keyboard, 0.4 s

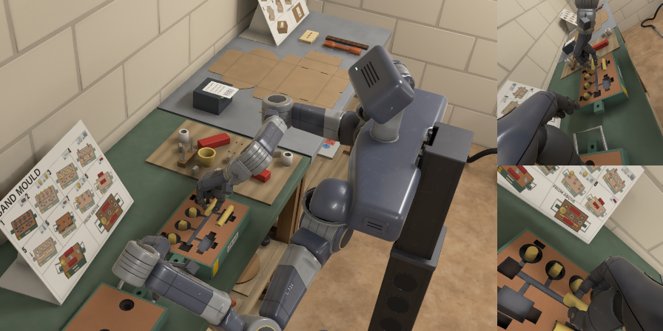R -30 1142 1265, 0 100 0, -91 0 41, 5, tips 15 33 124, 16 61 125, 6 45 63, -10 43 56, -22 42 51. L -127 1045 934, 2 98 17, -7 17 -98, 96, tips 15 12 123, 21 -106 124, 4 -106 125, -13 -107 122, -28 -104 102. Base. Camera 2109, 4 61 79, 100 -7 0

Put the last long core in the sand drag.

R> a12 f15 s82 x5
